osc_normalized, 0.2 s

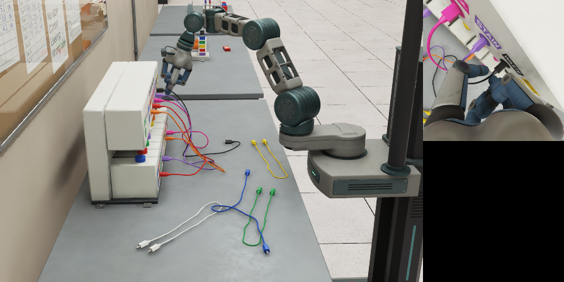R 649 -269 220, 38 2 -92, 5 -100 0, 6, tips 0 -26 156, -23 0 94, 0 -1 148, 16 0 122. Base. Camera 565 1698 789, -3 -93 -37, -100 4 -1

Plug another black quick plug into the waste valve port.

[-0.093, 0.000, 0.087, 0.000, 0.000, 0.000, 0.95, 0.000, 0.000, 0.000, 0.000, 0.000, 0.000, 0.000, 0.000, 0.000, 0.000, 0.000, 0.000, -0.001, 0.000, 0.001]
